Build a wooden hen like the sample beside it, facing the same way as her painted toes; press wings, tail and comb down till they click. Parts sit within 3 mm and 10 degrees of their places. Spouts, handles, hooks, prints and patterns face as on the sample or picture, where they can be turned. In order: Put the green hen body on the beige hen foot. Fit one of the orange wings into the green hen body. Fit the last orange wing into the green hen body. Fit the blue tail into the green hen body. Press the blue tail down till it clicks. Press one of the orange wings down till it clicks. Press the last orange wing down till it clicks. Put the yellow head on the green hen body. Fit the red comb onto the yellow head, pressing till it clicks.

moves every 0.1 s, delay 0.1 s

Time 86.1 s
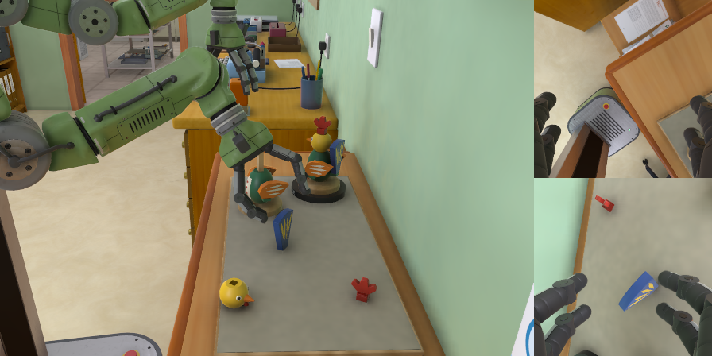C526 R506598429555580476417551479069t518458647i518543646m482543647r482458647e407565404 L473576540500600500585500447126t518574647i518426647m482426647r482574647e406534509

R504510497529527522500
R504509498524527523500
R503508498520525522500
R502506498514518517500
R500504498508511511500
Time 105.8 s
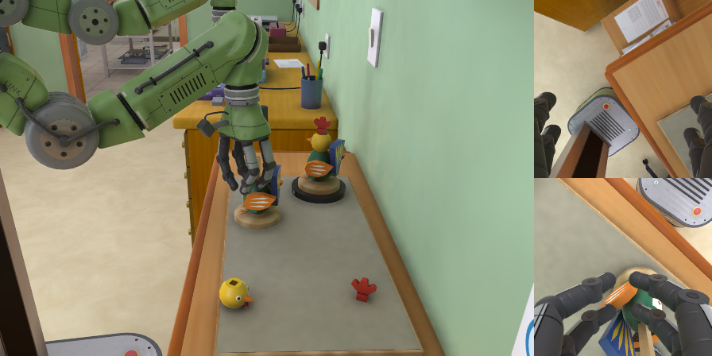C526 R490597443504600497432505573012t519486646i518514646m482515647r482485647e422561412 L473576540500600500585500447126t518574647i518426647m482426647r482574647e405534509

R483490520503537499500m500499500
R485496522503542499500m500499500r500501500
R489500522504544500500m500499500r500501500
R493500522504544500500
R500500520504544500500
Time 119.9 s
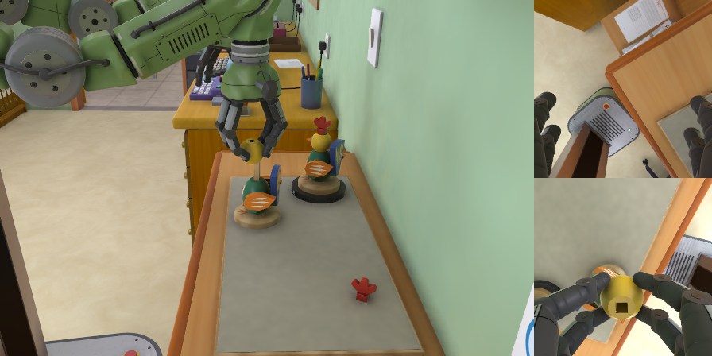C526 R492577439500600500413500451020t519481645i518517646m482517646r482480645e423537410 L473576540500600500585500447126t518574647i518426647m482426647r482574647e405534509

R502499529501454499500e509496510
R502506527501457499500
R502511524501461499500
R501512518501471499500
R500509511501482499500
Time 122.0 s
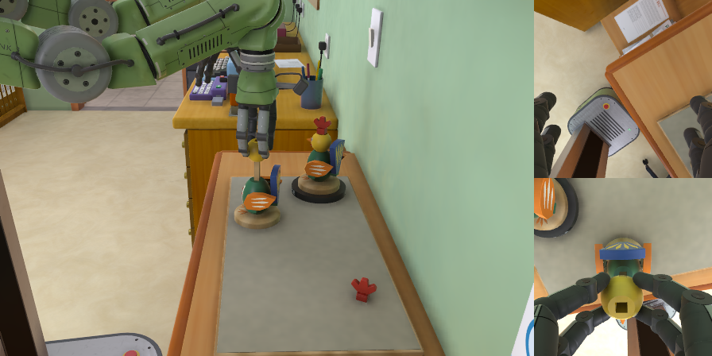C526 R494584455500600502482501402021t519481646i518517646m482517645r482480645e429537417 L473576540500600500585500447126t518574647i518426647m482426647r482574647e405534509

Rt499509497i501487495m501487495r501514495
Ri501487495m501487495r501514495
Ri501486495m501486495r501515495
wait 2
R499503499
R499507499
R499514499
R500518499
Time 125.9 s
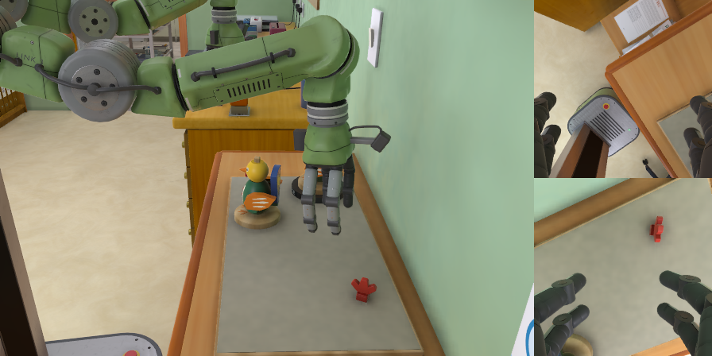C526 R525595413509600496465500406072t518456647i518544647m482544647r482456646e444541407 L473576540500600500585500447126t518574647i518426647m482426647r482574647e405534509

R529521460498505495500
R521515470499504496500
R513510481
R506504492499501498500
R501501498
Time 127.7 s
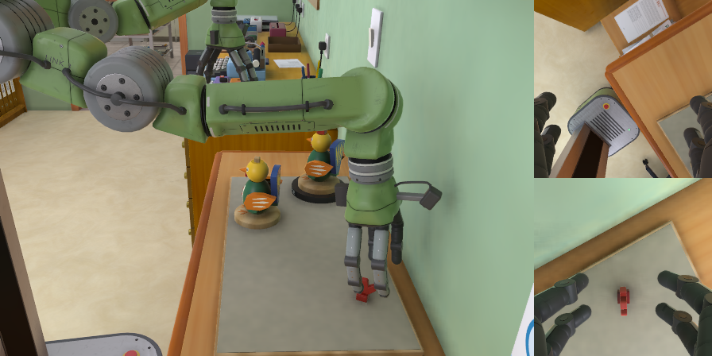C526 R541608392515599492457500410064t518461647i518540647m482540647r482460646e454542401 L473576540500600500585500447126t518574647i518426647m482426647r482574647e405534509

R499516500t500512500i500488500m500488500r500512500
R499510500t500512500i500487500m500488500r500512500
R499505501t500506500i500493500m500493500r500511500
R499501500t500505500i500494500m500494500r500505500
Rt500503499i500496499m500496499r500502499
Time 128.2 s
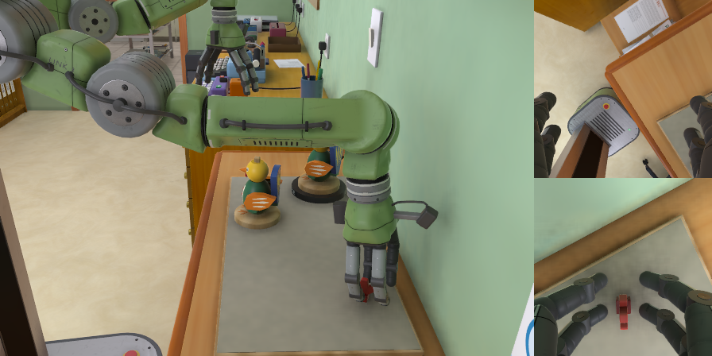C526 R540615392515599493458500409028t518479647i518523647m482523647r482477647e454544401 L473576540500600500585500447126t518574647i518426647m482426647r482574647e405534509

Rt500509497i500488496m500489496r500509497
Rt501500500i500498500m500492500r500507501
Rt500498501m500493500r500507501
Rm500493501r500507501
Rm500491499r500510498
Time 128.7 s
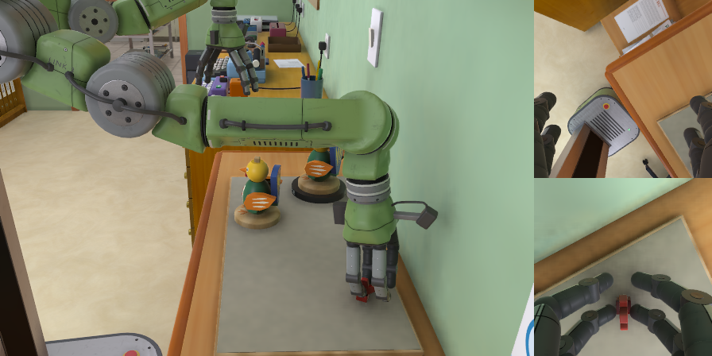C526 R540615392515599493458500409019t519482646i518517646m482514646r482485647e454544401 L473576540500600500585500447126t518574647i518426647m482426647r482574647e405534509

Rm500492498
Ri500501500m500490497r500510496
Rm500488495r500513494
Rm500487494
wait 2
R499494500
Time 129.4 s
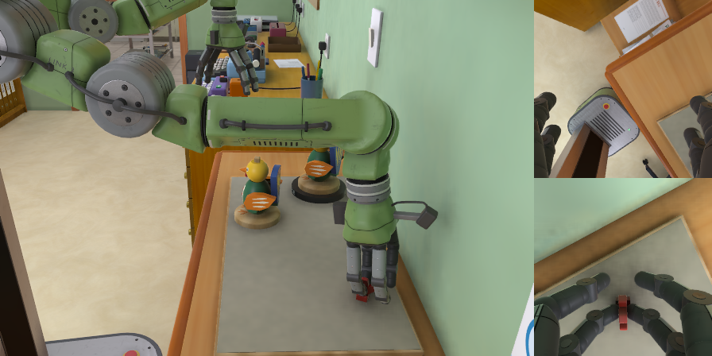C526 R540615392515599493458500409023t518480647i518519647m482510646r482490646e454544401 L473576540500600500585500447126t518574647i518426647m482426647r482574647e405534509

R498487502
R494475507500499500500
R489465515501498500500
R482456527500497500500
R474452538500496501500
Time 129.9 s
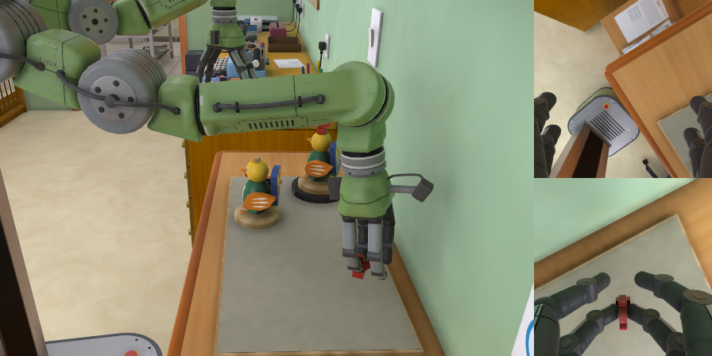C526 R538604396516598493459500409023t518480647i518520647m482510646r482490646e451543402 L473576540500600500585500447126t518574647i518426647m482426647r482574647e405534509

R469452544500495501500
R468455547500494501500
R468465548500494501500
R468475549500495502500
R467487549500494502500
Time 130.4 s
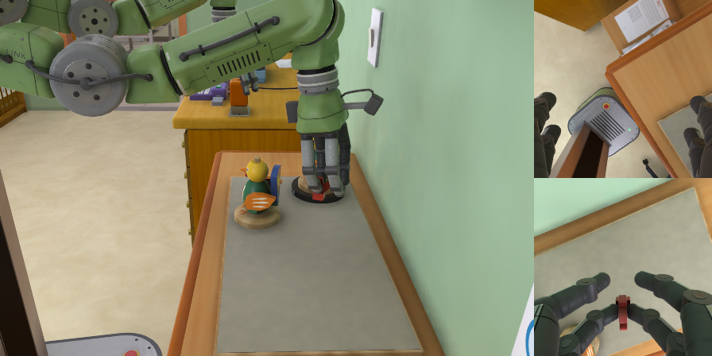C526 R522582419517598494468500405023t518480647i518520647m482510646r482490646e439539409 L473576540500600500585500447126t518574647i518426647m482426647r482574647e405534509

R467495548500494502500
R467499547501494501500
R467499547501495501500
R469500544500495501500
R473500540500495501500
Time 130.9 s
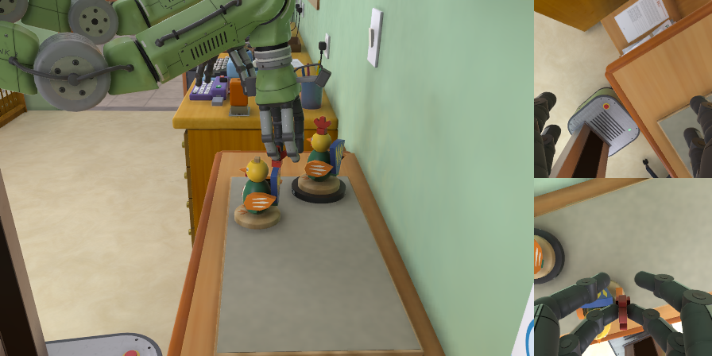C526 R506580443516599495477499403023t518480647i518520647m482510646r482490646e430540414 L473576540500600500585500447126t518574647i518426647m482426647r482574647e405534509

R480500529
R487499518501498501500
R494499507e497495500
Re498495499
R499500499
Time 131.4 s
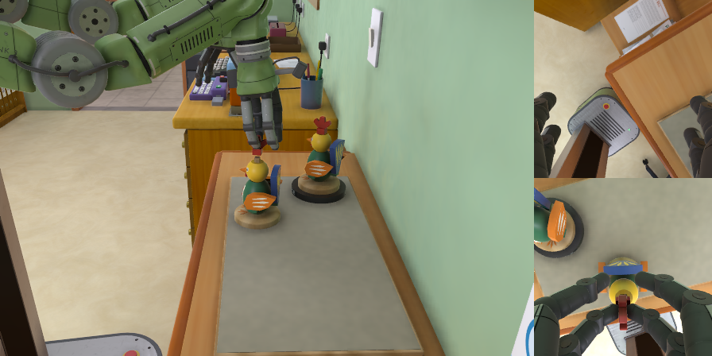C526 R499580454515599496481499402023t518480647i518520647m482510646r482490646e427539417 L473576540500600500585500447126t518574647i518426647m482426647r482574647e405534509

hold
hold
R499501499
R499502499500500499500
R499504499
R499506499
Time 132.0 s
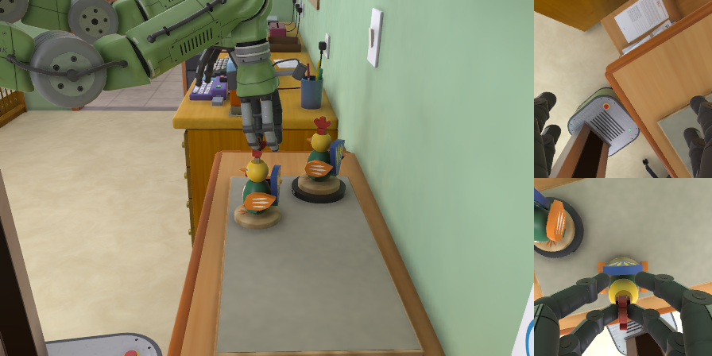C526 R499581454515599496481499402023t518480647i518520647m482510646r482490646e426539417 L473576540500600500585500447126t518574647i518426647m482426647r482574647e405534509

R499506499
R499504499
hold
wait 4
R499499499
hold
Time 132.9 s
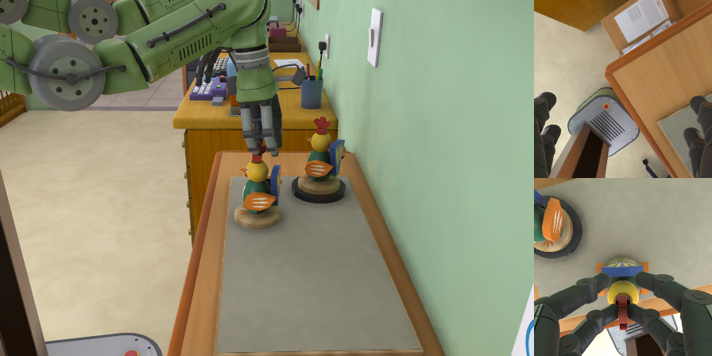C526 R499583454515599496481499402023t518480647i518520647m482510646r482490646e426540416 L473576540500600500585500447126t518574647i518426647m482426647r482574647e405534509

hold
R499501499
R499504499
R499507499
R498510498
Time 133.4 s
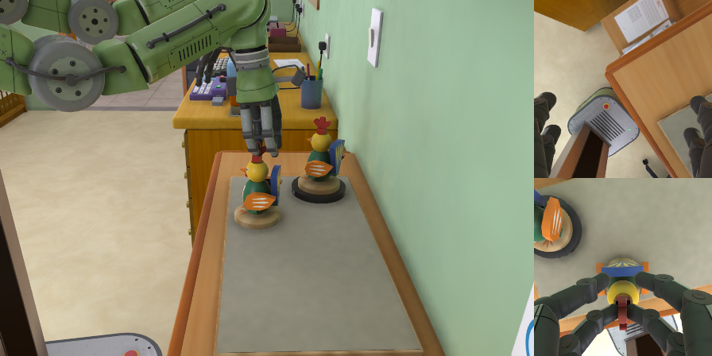C526 R499584454516599496481499402023t518480647i518520647m482509646r482490646e426541416 L473576540500600500585500447126t518574647i518426647m482426647r482574647e405534509

R497515497m500490496r500510496
R496518497m500491497
R496520498
R496521497r500508498
R496521497
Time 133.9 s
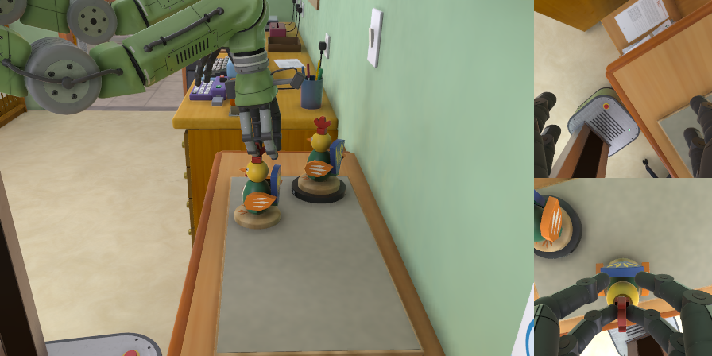C526 R498585454517599497482500402023t518480647i518520647m482509644r482489646e425542416 L472576540500600500585500447126t518574647i518426647m482426647r482574647e406534509

hold
hold
R497521498
R498521498
R499521498
R500520499
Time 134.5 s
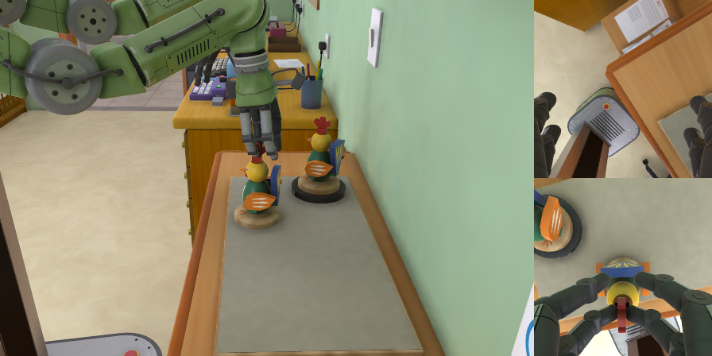C526 R498585454516599498482501402023t518480647i518520647m482509643r482488645e426542416 L472576540500600500585500447126t518574647i518426647m482426647r482574647e406534509

R500514499
R499507499
R499502499
R499498500
R499496500
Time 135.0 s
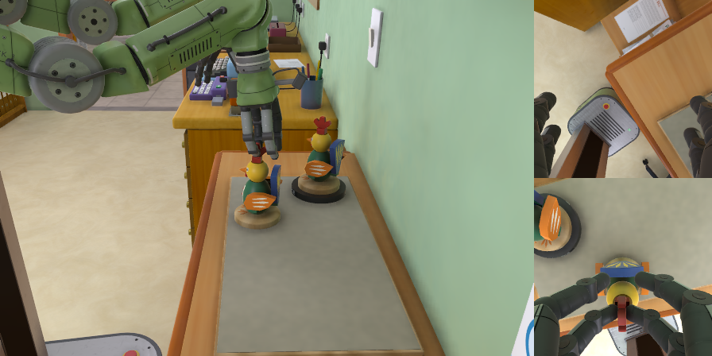C526 R499584454515599497482500402023t518480647i518520647m482508644r482489646e426541416 L473576540500600500585500447126t518574647i518426647m482426647r482574647e405534509

R499495500
hold
Rm500492498r500507498
Rm500493498r500507498
hold
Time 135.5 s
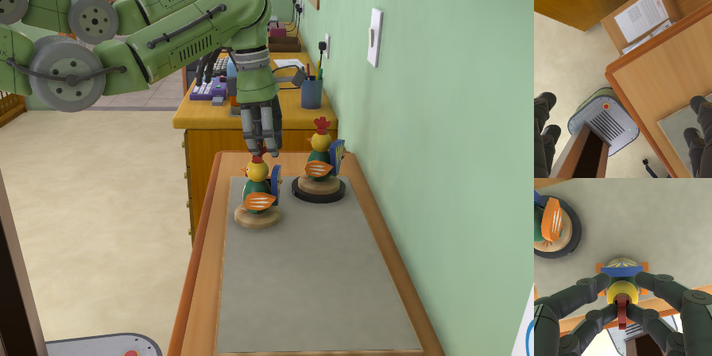C526 R499583454516599496482499402023t518480647i518520647m482509647r482488647e426541416 L473576540500600500585500447126t518574647i518426647m482426647r482574647e405534509

hold
R499500499
R499502499
hold
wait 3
Rt500489500i500508500m500507500r500492500
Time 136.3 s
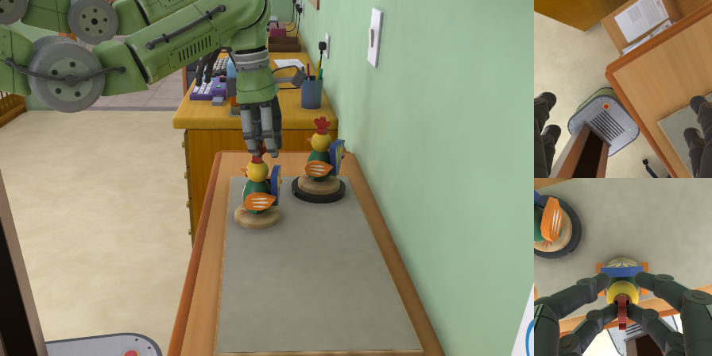C526 R499584454516599496482499402023t518480647i518520647m482509647r482489647e426541416 L473576540500600500585500447126t518574647i518426647m482426647r482574647e405534509

Rt500483501i500511501r500491501
Rt500483501i500511501r500491501
Rt500484500i500511501m500509501r500490501
Rt500490499i500510500m500510501r500491500
Ri500510500m500510501r500492500
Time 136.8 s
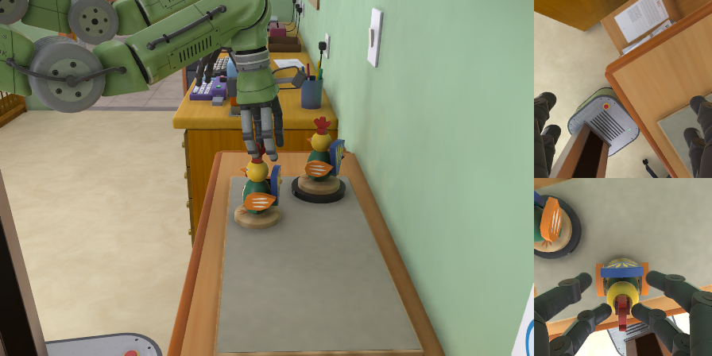C526 R499584454515599496481499402057t518460648i518532648m482518647r482478648e426541416 L473576540500600500585500447126t518574647i518426647m482426647r482574647e405534509

Ri500509499m500510500r500492499
Ri500508499m500510500r500491499
Ri500505499m500510500r500491499
Rm500510500r500490500
Rm500510500r500490500
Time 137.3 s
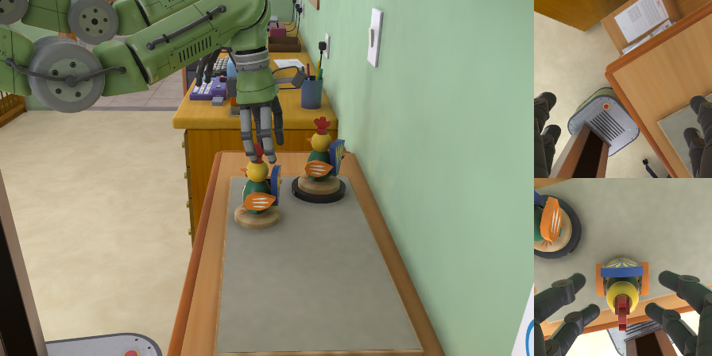C526 R499584454515599496481499402072t518456647i518544647m482532648r482466647e426541416 L473576540500600500585500447126t518574647i518426647m482426647r482574647e405534509

Rm500510499r500491499
Rm500508499
R500498499
R502495499
R510491496
